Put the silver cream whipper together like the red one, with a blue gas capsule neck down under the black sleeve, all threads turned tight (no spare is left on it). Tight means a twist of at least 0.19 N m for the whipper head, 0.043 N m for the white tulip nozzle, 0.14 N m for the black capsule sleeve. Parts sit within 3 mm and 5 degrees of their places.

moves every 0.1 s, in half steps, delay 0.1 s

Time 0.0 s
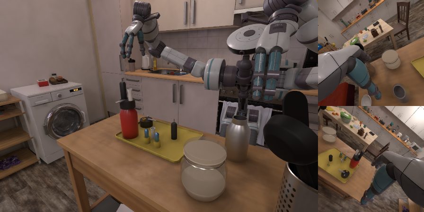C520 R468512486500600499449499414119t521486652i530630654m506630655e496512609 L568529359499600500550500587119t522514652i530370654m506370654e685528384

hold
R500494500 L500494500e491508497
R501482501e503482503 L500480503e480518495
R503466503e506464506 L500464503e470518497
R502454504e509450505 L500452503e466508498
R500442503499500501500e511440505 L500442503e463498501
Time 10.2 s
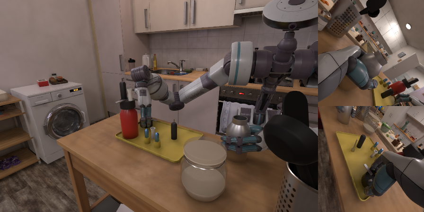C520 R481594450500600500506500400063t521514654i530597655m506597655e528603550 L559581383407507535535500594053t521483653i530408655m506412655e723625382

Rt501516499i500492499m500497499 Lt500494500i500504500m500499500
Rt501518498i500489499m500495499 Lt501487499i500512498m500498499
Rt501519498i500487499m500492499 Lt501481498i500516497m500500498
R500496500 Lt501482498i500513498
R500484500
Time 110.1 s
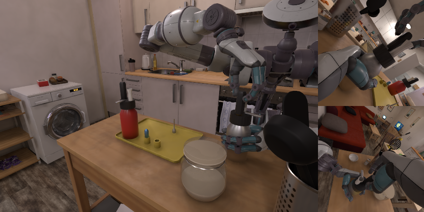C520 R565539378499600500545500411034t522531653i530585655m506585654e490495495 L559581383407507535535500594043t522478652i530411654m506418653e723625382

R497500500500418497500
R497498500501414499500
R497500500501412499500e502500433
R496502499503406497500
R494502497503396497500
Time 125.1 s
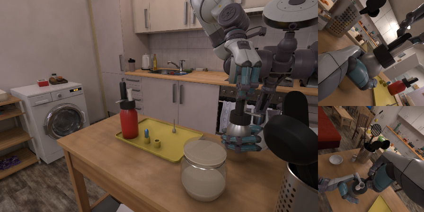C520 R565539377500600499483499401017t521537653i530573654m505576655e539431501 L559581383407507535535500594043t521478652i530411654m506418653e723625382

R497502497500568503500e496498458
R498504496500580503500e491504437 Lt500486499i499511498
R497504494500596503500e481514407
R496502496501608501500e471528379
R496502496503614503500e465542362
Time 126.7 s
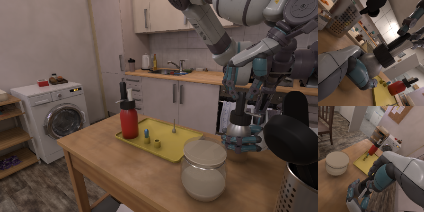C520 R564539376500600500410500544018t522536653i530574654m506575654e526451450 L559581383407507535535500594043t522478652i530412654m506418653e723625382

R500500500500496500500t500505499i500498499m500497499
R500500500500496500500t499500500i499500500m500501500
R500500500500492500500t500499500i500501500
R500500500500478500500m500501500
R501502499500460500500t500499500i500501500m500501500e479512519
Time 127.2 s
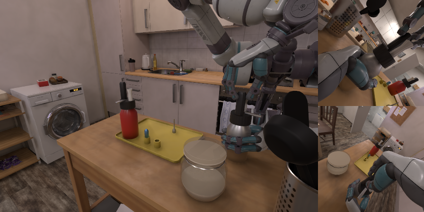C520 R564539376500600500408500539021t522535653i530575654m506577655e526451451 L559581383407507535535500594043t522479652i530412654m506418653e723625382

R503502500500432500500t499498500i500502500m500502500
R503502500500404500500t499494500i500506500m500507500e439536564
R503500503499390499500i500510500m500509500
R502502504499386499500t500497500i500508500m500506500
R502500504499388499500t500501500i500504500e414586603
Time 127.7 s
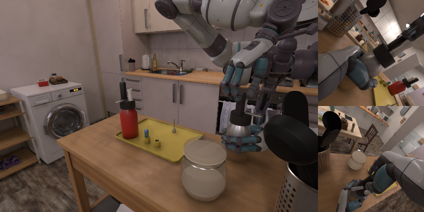C520 R565540376499600500406499465034t521529653i530584654m506585655e514458463 L559581383407507535535500594043t522478652i530412654m506418653e723625382

R501500501500394497500
R501502501498400496500i500499500
R500502503498404496500e439608585
R500502503498408496500
R499502501498412496500
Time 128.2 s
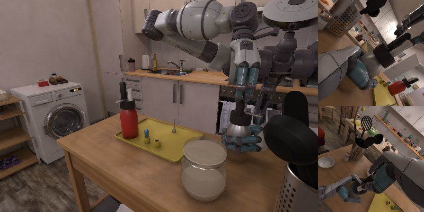C520 R565540377498600500472500404034t522531653i530585654m506585655e496480487 L559581383407507535535500594043t522478652i530412654m506418653e723625382

R499502501500416497500
R497500500500420497500e479560522
R497500500500422497500
R497502500501422496500
R497500500501420496500
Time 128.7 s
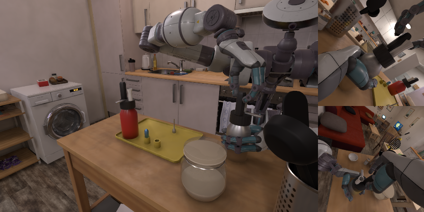C520 R565540378498600499538500408034t522531653i530585654m506585655e490497495 L559581383407507535535500594043t522478652i530412654m506418653e723625382

R497500500501420496500
R497500500501416499500
R497502500501414499500e501506435
R496502499501406499500
R496502499504396498500
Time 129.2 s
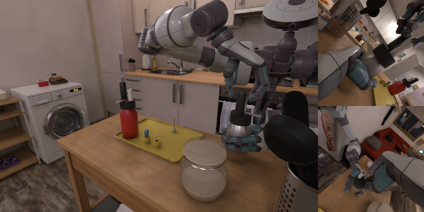C520 R564540379499600498594500466034t522531653i530585654m506585655e489499486 L559581383407507535535500594043t522478652i530412654m506418653e723625382

R497500497504390498500
R498500496504386501500 Lt498486499i500509499
R496500496503384503500e534488383
R494502497503384503500
R496504496504388501500
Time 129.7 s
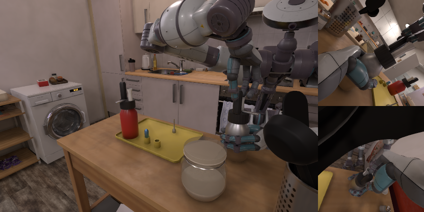C520 R563539379500600497579501561034t522531653i530585654m506585655e494496459 L559581384406508535535500594044t522479653i531412654m506418653e722625383

R498500496503392503500
R498500496502406504500e544456439
R500500497502422504500e550416468
R500498497502432504500e555396486
R499498499502442504500e549410494
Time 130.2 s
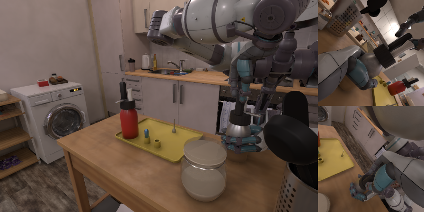C520 R563540378501600499506501600033t522531653i530585654m506585654e504487442 L559581383407507535535499594044t522479653i530412654m506418653e723625383

R499500499500452503500e538436498
R499500499501468501500e523462499
hold
R499500499
hold
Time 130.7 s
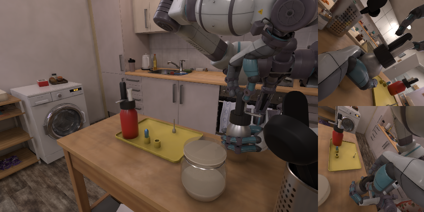C520 R563539377500600500475500597033t522531653i530585654m506585654e512473441 L559581383407507535535499594044t522479653i530412654m506418653e723625383

Rm500499500
Rt500503500i500496500m500495500
Rt500504500
Rt500504500i500496500m500495500
Rt500504500i500496500m500495500
Ri500496500m500495500
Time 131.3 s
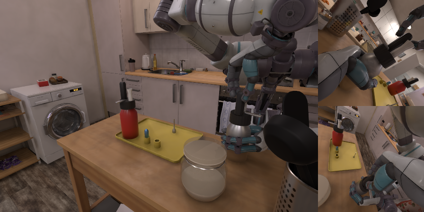C520 R563540377500600500476500597026t522534653i530581654m506580654e513473441 L559581383407507535535499594044t522479653i530412654m506418653e723625383

Rt500499500i500496500m500495500
Ri500496500m500500499
Ri500496500m500501499
Ri500495500
Ri500499500
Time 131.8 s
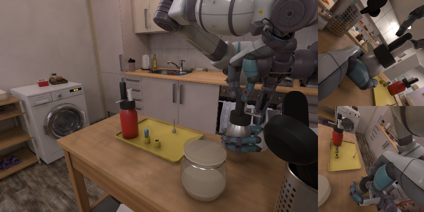C520 R563540377500600500476500597022t522534653i530575655m506578654e513473441 L559581383407507535535499594044t522479653i530412654m506418653e723625383

Rt500507499i500497499m500498500
Rt501512497i500494497m500496499
Ri500494498
Rt500511498i500493498m500496499
R500500500500514500500t500513497i499491497m500495498
R500500500500534500500t501515496i499489496m500494498
R500502503500562500500
R500502503499590499500i500490497
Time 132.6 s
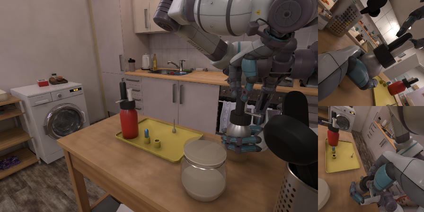C520 R563540377500600500487500599017t521537653i530573654m505576654e512473442 L559581383407507535535499594044t522479653i530412654m506418653e723625383

R500500503499606499500t502516496m501494498
R500500503499612499500t502518495i500489496
R503502503499614499500t503521494i499487495m501493497e451530581
R503502503499614499500t503522493m500492497
R501500501500614497500e455530603
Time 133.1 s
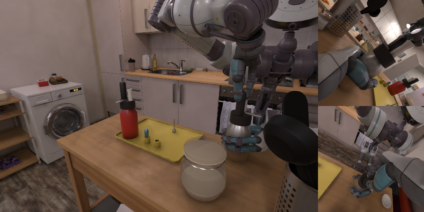C520 R563540378499600499571501570017t521537653i530572654m506576654e505475456 L559581383407507535535499594044t522479653i530412654m506418653e723625383

R504500501499612499500
R504500501497612497500
R506500500496610499500
R503500500496604499500
R503500497497596500500
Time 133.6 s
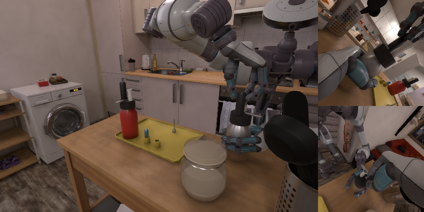C520 R564540378499600501597501476016t521538653i530572654m505576654e497478483 L559581383407507535535499594043t522479653i530412654m506418653e723625382

R503500497497590500500e527452576
R503500497497582500500
R501500499496576502500e571396550
R500502497497572503500
R500500500499568501500e605376520
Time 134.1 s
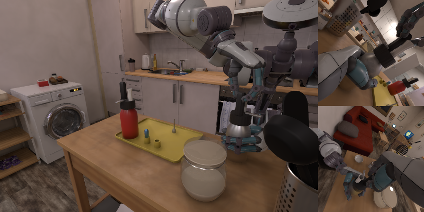C520 R565540378501600500550500414016t521538653i530572654m505576654e506463501 L559581383407507536536499593043t522478653i530411654m506418653e723625382

R500500500499562501500e592404507
R496502499499554501500e576428498
R496502499500552503500e563444488
R499502499501556501500e550458482
R500502497501562501500e535472472
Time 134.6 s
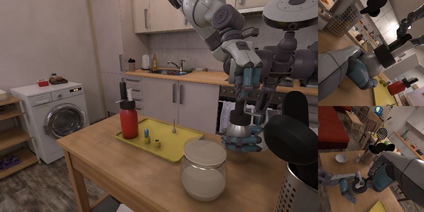C520 R565540377500600499498499400016t521538653i530572654m505576654e528440502 L559581383407507536536499593043t522478653i530411654m506418653e724624382

R498504496501572501500e514484459
R496504496500580503500e498496441
R496504496499592501500e492504415
R496504496500604500500e493510388
R496504496501612501500e491520370
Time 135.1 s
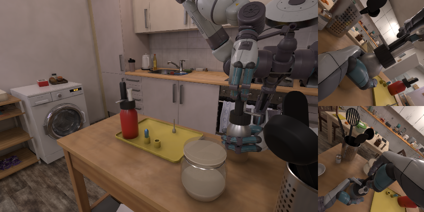C520 R565540377500600499436499424016t521538653i530572654m505576654e531437490 L559581383407507535535499594043t522478653i531411654m506418653e723624382

R496504496504614501500e485538362
R497504497503612500500e475556363
R497502500503610500500t506522493m501491496e483554379
R496502502504592501500e498536412
R497504503506566500500t507522493i499491497m501487495e501526443
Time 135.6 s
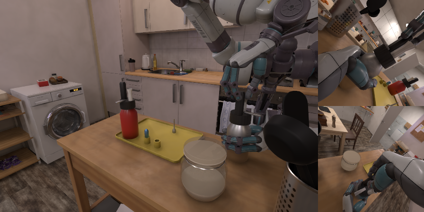C520 R563540376500600497401500514015t519538652i530569653m505578655e526447459 L559581383407507536536500593043t521478653i531411654m506418653e724624382

R502504504504536498500t502519494i500497499m501486495
Rt498513496i500496499e497508486
R500504503501504499500
hold
Rt497514495i500496498m500486495
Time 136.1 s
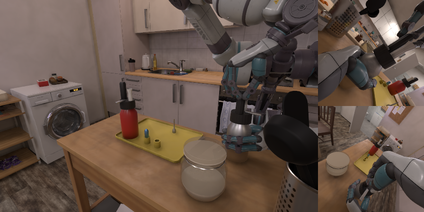C520 R563540376499600499410500544004t526545651i529562651m506577654e526450451 L560581383407507535535500594043t520478652i531411654m506418653e724624382

Rt498513496i500496499m500488496
R501504501501498499500t499506498i500498499m500494498 Lt501486498
R501504501501496499500t501500500i500501500m501500500
R501504501501496499500t500499500m501501500
R501504501501496499500i500501500m501501500
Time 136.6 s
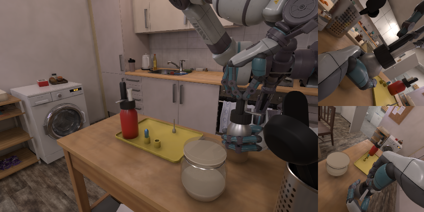C520 R563540376499600499410499543005t526544652i530562651m505577654e526450451 L560581383407507535535500594042t520477652i531411654m506418653e724624382

R501504501501488499500t499499500i500501500m500501499
R503504500501476499500t499498500i500503500m500502499
R503504500501454499500t498493500i500510501m500506499e474514525
R503502500501432499500t495487501i500521503m500509500
R503502503501418499500t494485501i500524503m500507500
